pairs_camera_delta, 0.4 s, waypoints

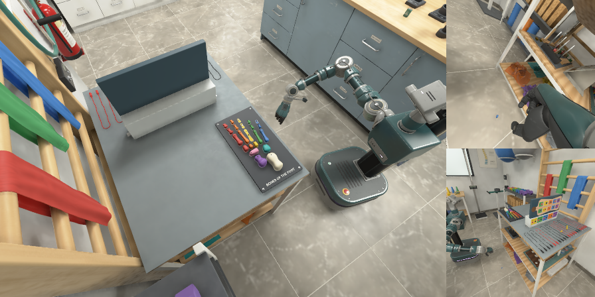R 414 -197 1526, 2 48 87, -45 78 -42, 19, tips 15 24 124, 15 71 126, 6 43 74, -10 40 66, -22 39 59. Base. Camera 1692, -2 -48 -88

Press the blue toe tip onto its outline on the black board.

position x=+3 y=+48 z=+85 rotation rx=+0.0 ry=-0.1 rz=+0.0 grip=+1 thumb thumb_x=+0 thumb_y=-1 thumb_z=+0 index index_x=+0 index_y=+0 index_z=+0 middle middle_x=+0 middle_y=+0 middle_z=+0 ring ring_x=+0 ring_y=+0 ring_z=+0 little little_x=+0 little_y=+0 little_z=+0 | base forward=+0 left=+0 turn_left=+0.0
